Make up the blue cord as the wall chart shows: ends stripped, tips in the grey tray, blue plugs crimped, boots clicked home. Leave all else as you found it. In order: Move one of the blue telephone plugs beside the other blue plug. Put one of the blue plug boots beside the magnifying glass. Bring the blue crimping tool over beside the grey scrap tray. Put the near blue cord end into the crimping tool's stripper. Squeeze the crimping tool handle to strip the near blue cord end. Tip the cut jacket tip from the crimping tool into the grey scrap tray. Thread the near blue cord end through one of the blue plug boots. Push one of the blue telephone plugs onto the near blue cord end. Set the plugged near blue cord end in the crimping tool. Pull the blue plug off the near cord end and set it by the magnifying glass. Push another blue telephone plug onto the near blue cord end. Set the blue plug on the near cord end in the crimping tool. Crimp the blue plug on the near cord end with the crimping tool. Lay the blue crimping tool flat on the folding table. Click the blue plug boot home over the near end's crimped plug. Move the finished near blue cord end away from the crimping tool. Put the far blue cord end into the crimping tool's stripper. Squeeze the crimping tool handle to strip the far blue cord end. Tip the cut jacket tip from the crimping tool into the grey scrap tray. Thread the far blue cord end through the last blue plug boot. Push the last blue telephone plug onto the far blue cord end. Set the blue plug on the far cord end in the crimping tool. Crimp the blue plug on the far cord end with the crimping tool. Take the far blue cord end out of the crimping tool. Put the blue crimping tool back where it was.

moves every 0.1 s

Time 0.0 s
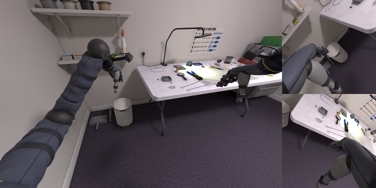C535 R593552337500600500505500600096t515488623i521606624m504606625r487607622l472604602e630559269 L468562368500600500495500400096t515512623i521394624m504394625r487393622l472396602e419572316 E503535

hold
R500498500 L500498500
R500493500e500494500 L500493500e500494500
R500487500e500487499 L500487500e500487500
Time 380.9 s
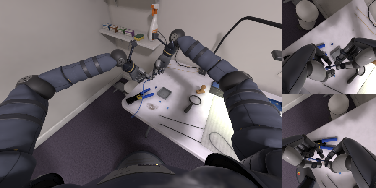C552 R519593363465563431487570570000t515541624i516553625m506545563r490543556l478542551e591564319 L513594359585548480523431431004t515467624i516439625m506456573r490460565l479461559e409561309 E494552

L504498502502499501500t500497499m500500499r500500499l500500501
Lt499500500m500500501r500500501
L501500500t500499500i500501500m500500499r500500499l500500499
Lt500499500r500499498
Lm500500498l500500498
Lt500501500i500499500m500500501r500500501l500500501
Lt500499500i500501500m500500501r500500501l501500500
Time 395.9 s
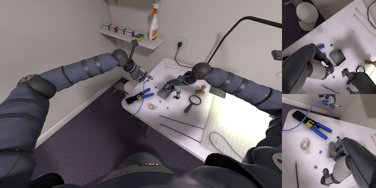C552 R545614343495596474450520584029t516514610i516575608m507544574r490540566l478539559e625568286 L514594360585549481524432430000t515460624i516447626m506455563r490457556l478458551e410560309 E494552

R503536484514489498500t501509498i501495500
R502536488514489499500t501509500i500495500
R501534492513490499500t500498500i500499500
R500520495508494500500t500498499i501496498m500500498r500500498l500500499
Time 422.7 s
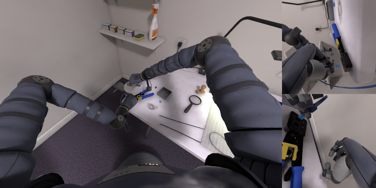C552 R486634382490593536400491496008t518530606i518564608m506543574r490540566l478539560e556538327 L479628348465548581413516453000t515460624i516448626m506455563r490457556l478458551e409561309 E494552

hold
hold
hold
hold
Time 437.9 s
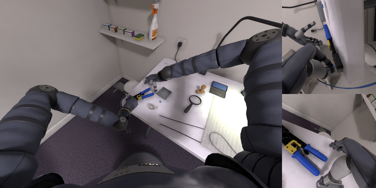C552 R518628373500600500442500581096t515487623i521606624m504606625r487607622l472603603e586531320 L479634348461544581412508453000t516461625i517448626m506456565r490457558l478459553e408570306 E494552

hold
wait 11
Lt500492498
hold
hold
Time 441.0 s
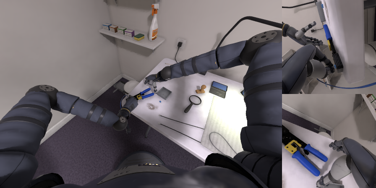C552 R517630372500600500442500581096t515490623i521603625m504605625r487606622l472601604e587534320 L479634348461544581412508453000t515461625i517448626m506456565r490457558l478459553e409570307 E494552

R501525497m500495500e512535500
R501518499m500495500r500496500e508526499
R499509499t500504500i500498500m500499500r500496500
Rt500510501i500494501m500498500
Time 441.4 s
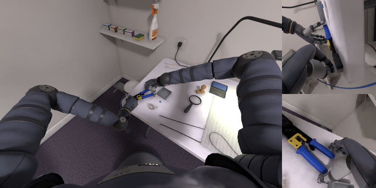C552 R517638371500600500442500581085t515497625i521597625m504599625r488600622l473596606e591545320 L479634348461544581412508453000t515460625i517448626m506456565r490457558l478459553e408570306 E494552

R500500500t500499500i500501500m500498500
Ri500502500
hold
hold
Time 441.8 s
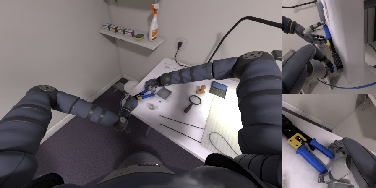C552 R517638371500600500442500581085t515497625i521597626m504598625r488599622l473596606e591546320 L479634348461544581412508453000t515460625i517447626m506456565r490457558l478459553e408570306 E494552

Rt500503500i500496500m500495500r500496500l500496502 L500500500
hold
Ri500496500m500495500r500496500
Rt500502499i500496500m500496500r500496500
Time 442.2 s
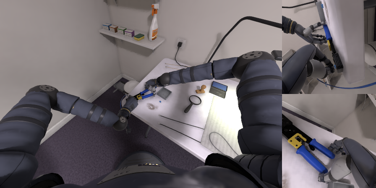C552 R518638371500600500442500581077t515500625i521593626m504593625r488595622l473592608e591546320 L479634348461544581412508453000t515460625i517448626m506456565r490457558l478459553e408570306 E494552

Rt500502499r500496500
Rt500503500
Rt500507501i500496500m500498500
Rt500502500i500500499m500499500
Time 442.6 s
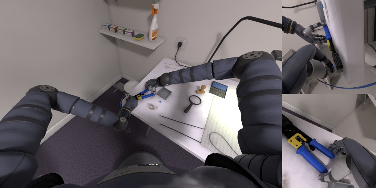C552 R518638371500600500442500581070t515504625i521589626m504590625r488591622l473592608e591546320 L479634348461544581412508453000t515460625i517448626m506456565r490457558l478459553e408570306 E494552

Ri500501500m500501500
Rm500501500
hold
Lt502493497
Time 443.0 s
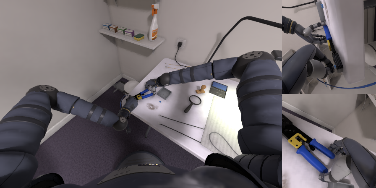C552 R518638371500600500442500581071t515504624i521590626m504590625r488591622l473592608e591546320 L479634348461544581412508453000t515460625i517447626m506456565r490457558l478459553e408570306 E494552

hold
R499500501t500506500i500496500m500495500r500496500l500495501
R498500503l500495501e500503500
R498500503t500501500i500496500m500495500r500496500l500496500e500505500
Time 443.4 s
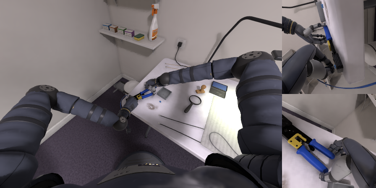C552 R517638372500600500442500581065t515506624i521587626m504587625r488588622l473585610e591546320 L479634348461544581412508453000t515461624i517448626m506456565r490457558l478459553e408570306 E494552

Rt500502500i500500499m501500500r500494500l499499499
Rt501517499i500493500m500497500l499500499
R499499500t502534495i499485499m500493499l499502498
Rt503537492i499481498m500489498
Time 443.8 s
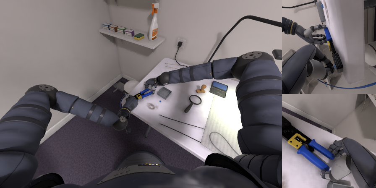C552 R517637372500600500442500581049t515518624i521583625m504583625r488582622l473582611e591546320 L479633348461544581412508453000t515461624i517448626m506456565r490457558l478459553e408570306 E494552

Rt502518497i500488499m500495499
R499499501t503513497i500485498m500490499r500493500l500494499
R498499503t502507499i500488499m500492500r500491500l500491500
R497499503t502504500i500492500m500494500
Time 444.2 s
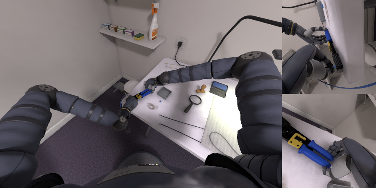C552 R516638373500600500442500581040t514523624i521578625m504578625r488576622l473578609e590546321 L479634348461544581412508453000t515461624i517448626m506456565r490457558l478459553e408570306 E494552

Rt502502500i500495500m500497500
Rt502501500i500497500
Rt502501500i500498500m500499500
Rt502501500i500499500
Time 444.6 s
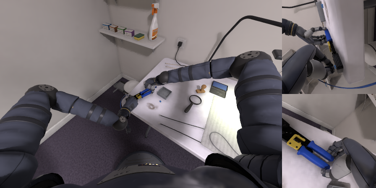C552 R516637374500600500442500581046t515517624i521578626m504578626r488573622l472575609e589546321 L479634348461544581412508453000t515461624i517448626m506456565r490457558l478459553e408570306 E494552

hold
hold
Rt501504499m500498499
Ri500498499 Lt501491497i501508497
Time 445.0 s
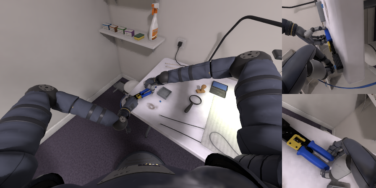C552 R516637374500600500442500581050t515514624i521579626m504579626r488573622l472575609e589546321 L479634348461544581412508453000t515461624i517448626m506456565r490457558l478459553e408570306 E494552

Rt500504500 Lt502490497i502509497m500499499r500500499l500500499
Rt500505500 Lm500499498r500500498
Rt500509500i499495500m500496500 L500501500i501509497l500499499
Rt501513498i499493499m500495499
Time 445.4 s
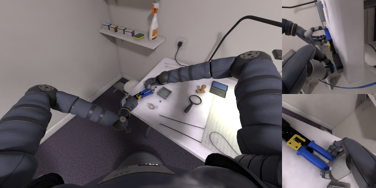C552 R516637374500600500442500581050t515514625i521580625m504580626r488573622l472575609e589546321 L479634348461544581412508453000t515460624i517448626m506455563r490457557l478459552e408570306 E494552

hold
Rt501509499i500495500
R500500500t501506500i500496500m500497499
Rt501505500i500497500
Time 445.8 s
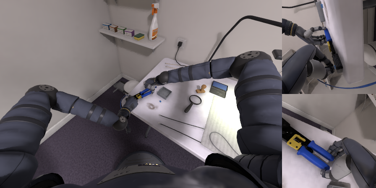C552 R516637374500600500442500581048t515515624i521579625m504579625r488573622l472575609e589546321 L479634348461544581412508453000t515461624i516448626m506455563r490457556l478458551e408570306 E494552

Rt501508499i500495499
R500500501t501512498i500493499m500496499
R499500501t501513498m500495499
R499500502
